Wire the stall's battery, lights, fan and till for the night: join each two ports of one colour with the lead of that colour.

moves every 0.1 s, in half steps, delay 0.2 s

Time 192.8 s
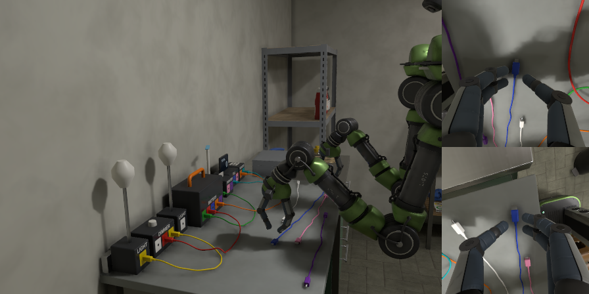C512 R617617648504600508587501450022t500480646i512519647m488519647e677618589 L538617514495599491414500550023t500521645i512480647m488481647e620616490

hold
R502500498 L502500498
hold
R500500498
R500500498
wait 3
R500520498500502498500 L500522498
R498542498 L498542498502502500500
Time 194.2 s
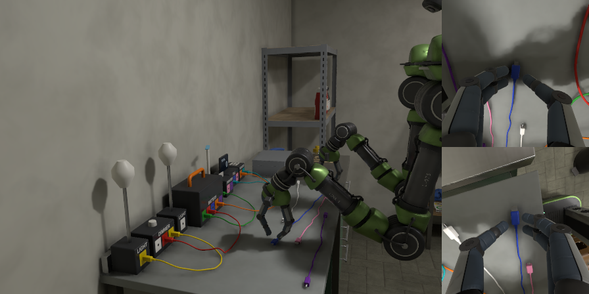C512 R617623647505600508586499450022t500480646i512519647m488519647e679618587 L538623514495600492414500551023t500521645i512480647m488481647e623616488

R500518500 L500518500t500496500i500505500
Rt500505500i500494500m500493500 L500510498t500496500i500505500m500505500
R500510500t500505500i500494500m500494500 L500508498t500496500i500505500m500505500
Rt500501500i500497500m500494500 L500508500t500496500i500505500m500505500
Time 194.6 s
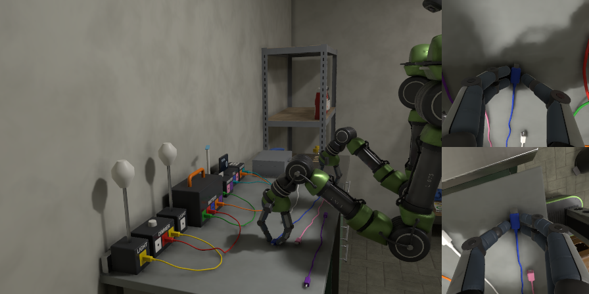C512 R617626647505600508586500450015t500483646i512515647m488515647e681618584 L538627514495600492414500551017t500518645i512484647m488484647e626617488

Rt500508496i500494497m500493497 Lt500501500i500502500m500501500
R500508502t500523488i500482492m500482492 L498506500t500486494i500511495m500511496
R500506502t500535477i500472485m500473485 L498504500t500472484i500522489m500522490
R500500500t500537475i500470483m500470484 L500500500t500463475i500530483m500530484
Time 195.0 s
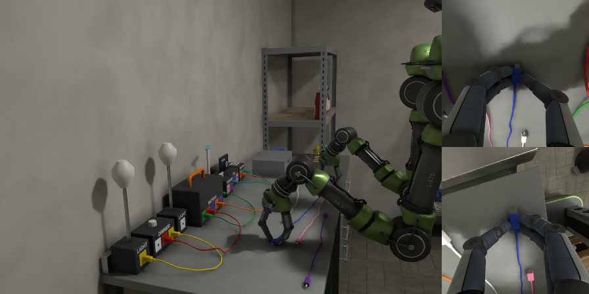C512 R617627647505600508586500450011t500485645i512513647m488513646e681618585 L538627514495600492414500551013t500517646i512486647m488486646e626617487

R498494496500496500500t500534477i500469482 L502492504500504500500
R496482492500492500500i500469483 L506482508500510500500t500467478
R493466486500484500500 L509466514500518500500i500530483m500530484
R491452482500476500500t500527484i500473486m500475487 L513450515500524502500t500468480m500531483
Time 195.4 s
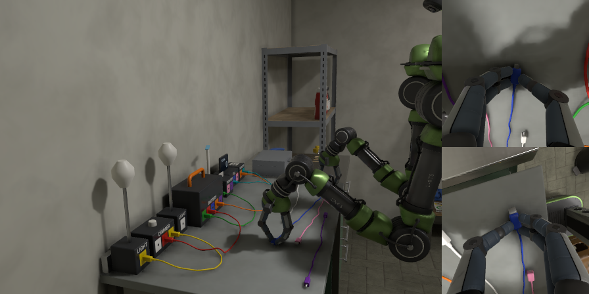C512 R616626647505600508587499450006t500489642i512513647m488512646e681618585 L538627514496600492414500552009t500513643i512487646m488487646e626617488

R489440479500470502500t500518491i500477488m500476488 L515438519500530502500
R489436477500466502500t500512495i500474486m500488494 L517434521500532500500
R491448480500474500500t500513493i500483490m500484492 L513448517500526500500
Rt500486510i500505504m500507505
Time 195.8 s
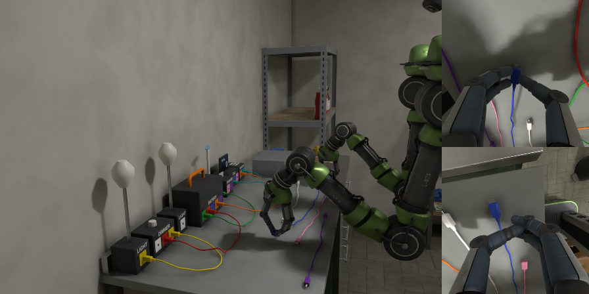C512 R615619644504600509592500461000t500504635i512502642m488500641e678618587 L540619517494600493422500562009t500513643i512487646m488487646e623616489

Rt500488510i500503504m500504505
Rt500490509m500503504
Rt500493505i500501500m500502501
Rt500504498i500490495m500492496
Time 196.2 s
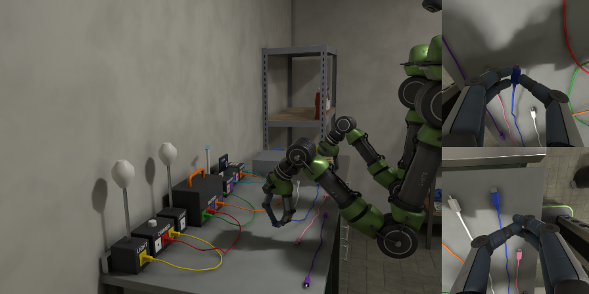C512 R614614643504600509595499470000t500501640i512504646m488503645e675618590 L541614519493600494428500569009t500513643i512487646m488487646e619615490

R496502508t500499499i500493496m500495497
R491506518t500488502i500504499m500506499
R486510531t500479505i500515501m500516502
R482512535500498502500t500477505i500517501m500519502
R482514539t500483504m500514502 Lt500469481i500531482
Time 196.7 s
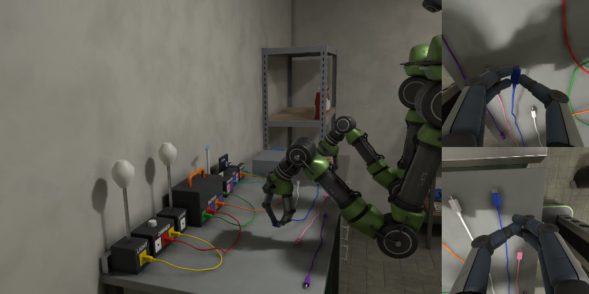C512 R613615644504600509595499470000t500501640i512503645m488502645e674618591 L541614519493600494428500569009t500513643i512487646m488487646e619615490

R482514537
R482514537
R480512537
R486510531t500500501i500499500m500500499
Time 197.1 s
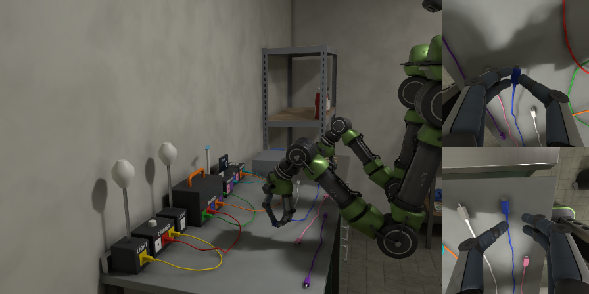C512 R610617649503600509596500471023t500479645i512519646m488519647e672618594 L541614519493600494428500569009t500513643i512487646m488487646e619615490

Ri500499500
hold
hold
hold
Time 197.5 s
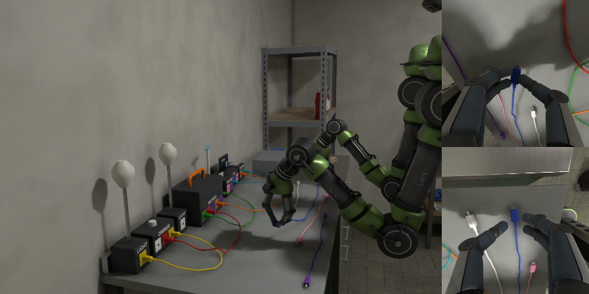C512 R607619654503600509596500471024t500479646i512520646m488520646e670617596 L541614519493600494428500569009t500513643i512487646m488487646e619615490

R500514500
R498528500
R500538500
R500538500
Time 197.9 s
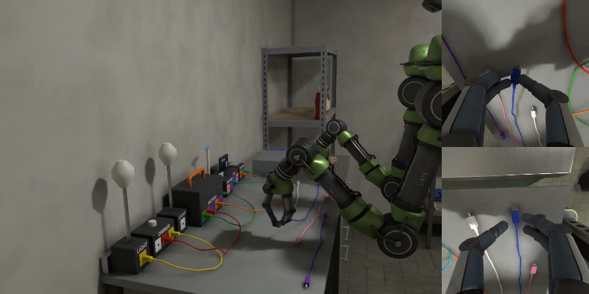C512 R607620655503600509596500471024t500479646i512519646m488520646e670617596 L541614519493600494428500569009t500513643i512487646m488487646e619615490

R502532498
R502524498t500505499i500496500m500497500 Lt500469482i500531481m500532482
R502516498t500506499
R502510500t500505500i500495500m500496501
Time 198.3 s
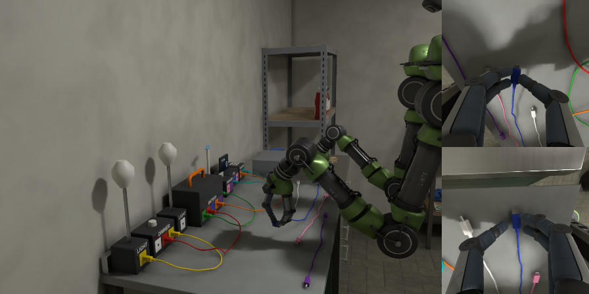C512 R607626655503600509596500471023t500479646i512519646m488520646e672618594 L541614519493600494428500569009t500513643i512487646m488487646e619615490

R502508500t500504500i500495500m500496500
Rt500504500i500495500
Rt500499500i500501500m500496500
R500506500t500499500i500501500
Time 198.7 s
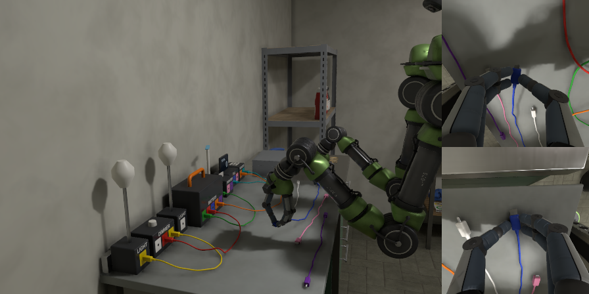C512 R607627655503600509596500471014t500485646i512515647m488517646e673618593 L541614519493600494428500569009t500513643i512487646m488487646e619615490

R500504500t500508497i500492497m500495499
R500500498t500524489i500480492m500484494
R500494494502494500500t500535478i500471485m500474487
R499482490502490500500t500536475i500469483m500471485
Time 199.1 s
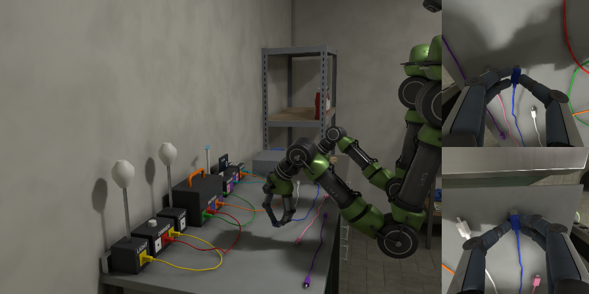C512 R607627655503600509596500471012t500486645i512514647m488516646e673618593 L541614519493600494428500569009t500513643i512487646m488487646e619615490

R497466484502482500500t500534476m500470484
R497450480500476502500t500533477i500468482
R495438476500470500500t500528483i500471485m500473487
R495434474500468500500t500523487i500476488m500477490
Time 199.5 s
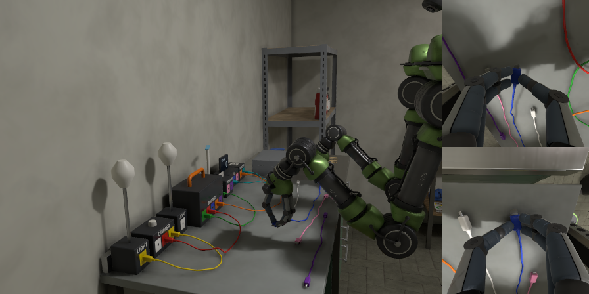C512 R606624653503599510597500476009t500489643i512514646m488516646e672618593 L541614519493600494428500569009t500513643i512487646m488487646e619615490

R495448478500474500500t500523488i500476489m500478490
hold
hold
hold
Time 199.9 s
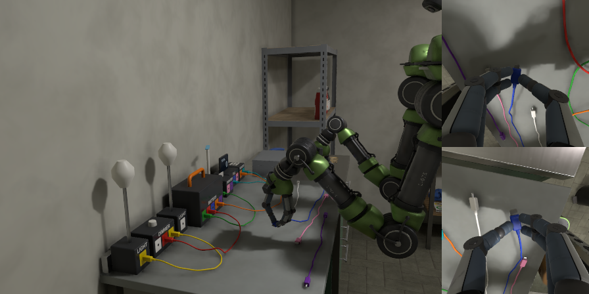C512 R605615650501599510600500492009t500488644i512514646m488516646e669617597 L541614519493600494428500569009t500513643i512487646m488487646e619615490

hold
hold
L516498493
L531498488
L541498484
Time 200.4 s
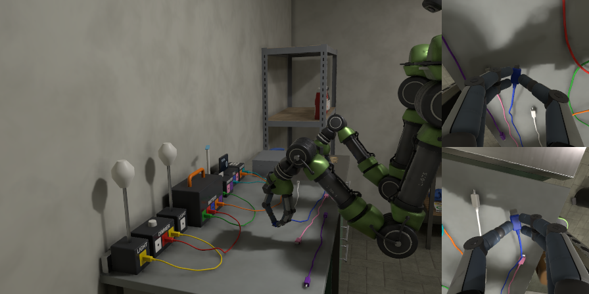C512 R605614650501599510600500493009t500488644i512514646m488516646e668617598 L541614519493600494428500569009t500513643i512487646m488487646e619615490

L543498484
L531500486
hold
L508500496t500469483i500532481m500532481
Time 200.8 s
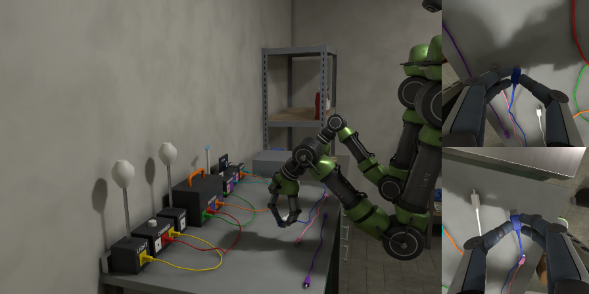C512 R605614650501599510600500493009t500488644i512514646m488516646e668617598 L546614517493600494428499569009t500513643i512487646m488487646e623616488

hold
hold
hold
B503498500
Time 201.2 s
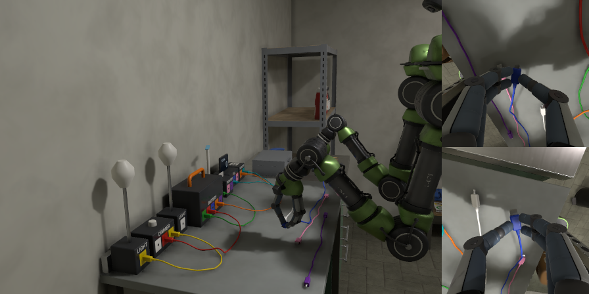C512 R605614650501599510600500493009t500488644i512514646m488516646e668617598 L548614516493600494428500569009t500514644i512488646m488487646e625617488

B513492500
B527483499
B540475499
B547470498
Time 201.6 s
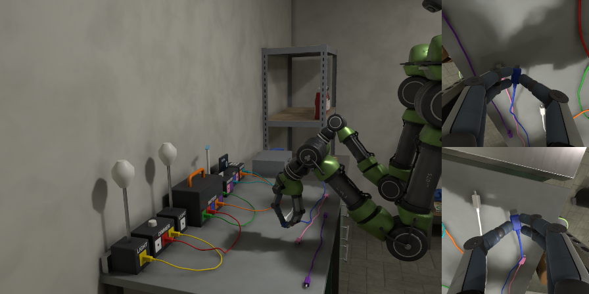C512 R604614650500599510600500493009t500488644i512514646m488516646e666617600 L547614517493600494428499569009t500514644i512488646m488488646e624617490

B548469498
B542473499
B531480499
B517489500
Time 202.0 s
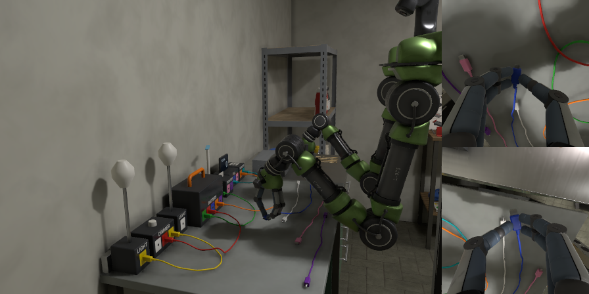C512 R591615669501600510600500493009t500488644i512514646m488516646e654617617 L533615536494600493428500569009t500514644i512488646m488488646e611617507

Rt500523488i500476488m500477489
hold
hold
hold
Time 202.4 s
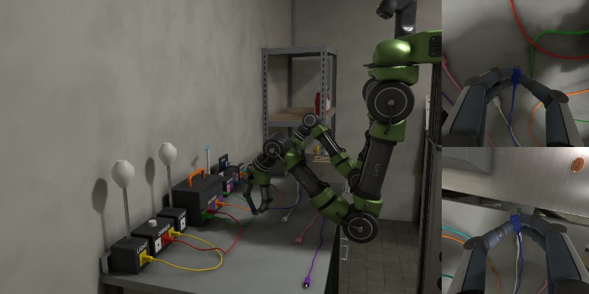C512 R585615678501600510600500493009t500488644i512514646m488515646e648617625 L527614545493600493428500569009t500514644i512488646m488488646e605617515

hold
R498502504
hold
hold
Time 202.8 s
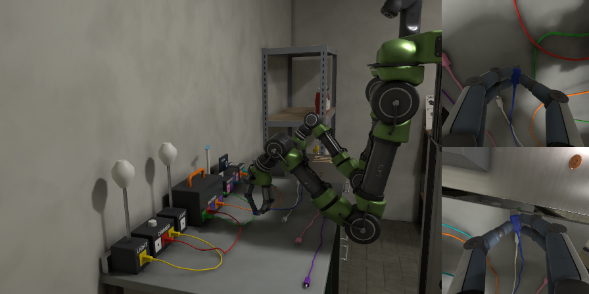C512 R586614677501599510600500493009t500488644i512514646m488515646e648617625 L528614544493600494428500569009t500514644i512488646m488488646e605617515

hold
hold
Rt500522489i500475488
hold
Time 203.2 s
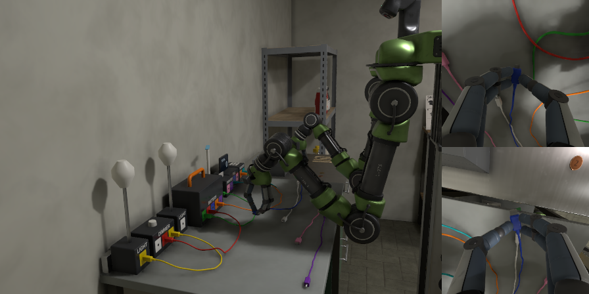C512 R586614677501599510600500493009t500488644i512514646m488515646e648617625 L528614544493600494428500569009t500514644i512488646m488488646e605617515

hold
R487494477506490504500 L502494496500502502500
R471488451512480505500 L502492492498504502500
R450484421518468509500 L499488488496506504500
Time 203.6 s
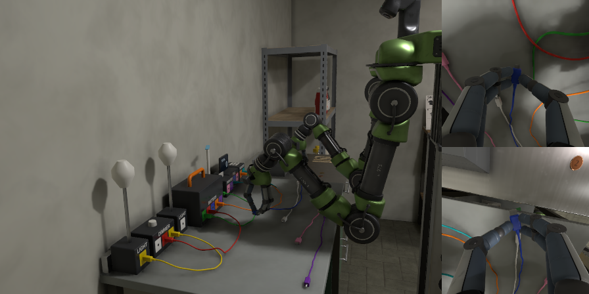C512 R586614677501600510600500493010t500488644i512513646m488515646e648617625 L527614544493600494428500569009t500514644i512488646m488488646e605617515

R437484399520462509500 L499488484496506504500
R428486384521462511500 L497486482496506506500
R424490378520464509500 L497486480496508506500
R421492374518466509500t500526486i500473486m500474487 L497486476494508506500
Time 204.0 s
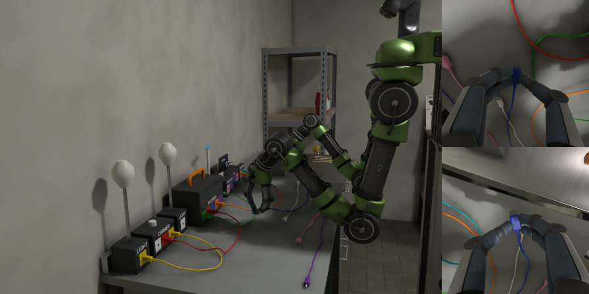C512 R579613668495598517600504506010t500488644i512513646m488515646e649617621 L527613543492599492430500571009t500514644i512488646m488488646e604617515

R421494374518468509500m500475487 L497488474494510506500
R419496374517470509500m500474487 L496490470494510506500
R421498376515470509500t500529483i500470483m500472484 L494490468494510508500
R419498376515470509500t500526487i500473486m500475487 L494492464494510508500
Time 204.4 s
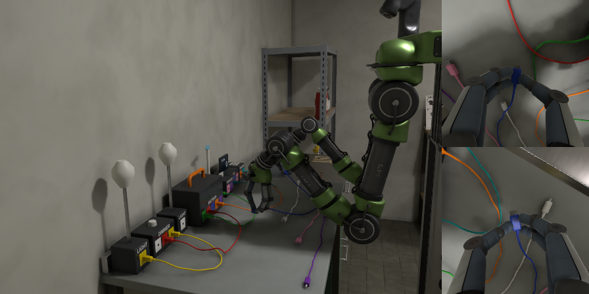C512 R567611649487596527597506525009t500488644i512513646m488515646e650618617 L527611539488599490433499574009t500514644i512488646m488488646e604617514

R419500376515472509500t500529483i500470483m500472485 L494492464494510508500
R419500376515472509500t500529484i500471484 L494494464494510506500
R419502376514472507500t500526486i500474486m500475487 L494494464494510506500
R419502376514472507500i500473486 L494496464494508506500
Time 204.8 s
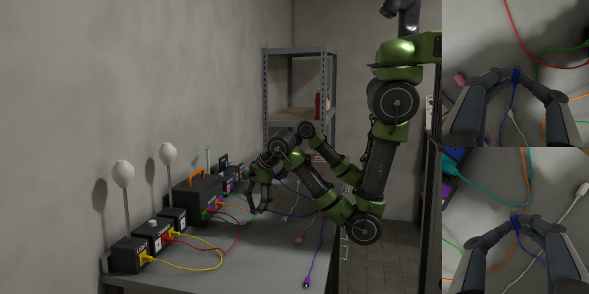C512 R554611630478592532591507541009t500488644i512513646m488515645e647617614 L525610534483598488437499578009t500514644i512488646m488488646e605617513

R418504378515472509500t500523489i500476488m500478489 L494498464494508508500
R418506378515472509500t500526486i500473486m500475487 L496498466494508508500
R418506378515470509500t500530483i500471483m500472485 L496500468494510508500
R418508380517470509500t500533479i500468481m500470483 L497500472494510506500
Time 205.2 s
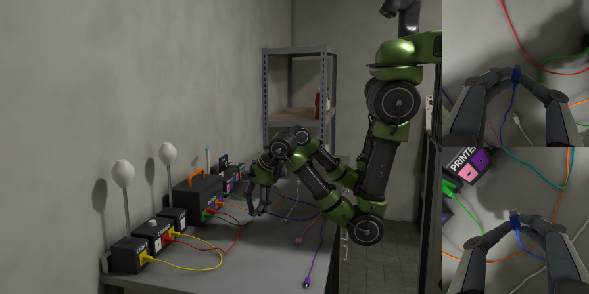C512 R541611611470588536584507554009t500487644i512513646m488515645e640616610 L524609528479597486441499581009t500514644i512488646m488488646e605617512

R416508382517470509500 L497500476494508506500
R414510382517468509500t500533480 L497500478494508506500
R412510384517466509500 L499500482
R412512388518464509500 L499502484496506504500
